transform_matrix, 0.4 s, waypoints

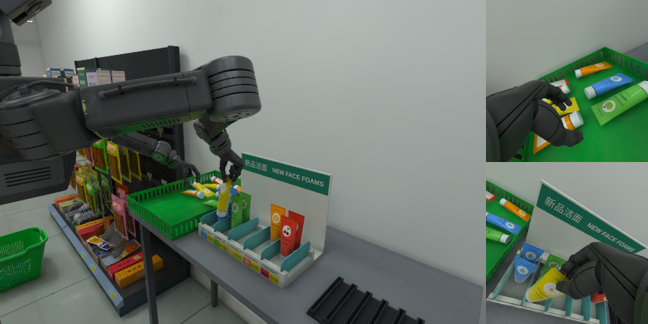R 538 -143 238, -8 16 -98, 96 -25 -12, 3, tips 13 29 105, 20 45 105, 5 45 106, -8 35 48, -18 34 43. L 645 211 101, 11 -29 -95, -99 -12 -8, 44, tips 12 -11 105, 20 -67 106, 5 -68 106, -8 -34 55, -18 -33 50. Base. Camera -7 -740 535, 69 67 -28, 70 -71 1
right matrix: 0.268 0.960 -0.079 0.538 0.955 -0.254 0.156 -0.143 0.130 -0.117 -0.985 0.238; gripper: 0.003; thumb: 0.013 0.029 0.105; index: 0.020 0.045 0.105; middle: 0.005 0.045 0.106; ring: -0.008 0.035 0.048; little: -0.018 0.034 0.043
left matrix: 0.089 -0.989 0.114 0.645 -0.949 -0.119 -0.294 0.211 0.304 -0.082 -0.949 0.101; gripper: 0.044; thumb: 0.012 -0.011 0.105; index: 0.020 -0.067 0.106; middle: 0.005 -0.068 0.106; ring: -0.008 -0.034 0.055; little: -0.018 -0.033 0.050
base: 0.000 0.000 0.000

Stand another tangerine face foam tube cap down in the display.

right matrix: 0.035 0.999 0.025 0.559 0.999 -0.036 0.018 -0.207 0.019 0.024 -1.000 0.236; gripper: 0.000; thumb: 0.014 0.044 0.099; index: 0.018 0.038 0.102; middle: 0.005 0.037 0.102; ring: -0.008 0.034 0.048
left matrix: 0.008 -1.000 0.000 0.687 -0.990 -0.007 -0.138 0.245 0.138 0.001 -0.990 0.085; gripper: 0.043; thumb: 0.012 -0.012 0.105; little: -0.018 -0.033 0.049
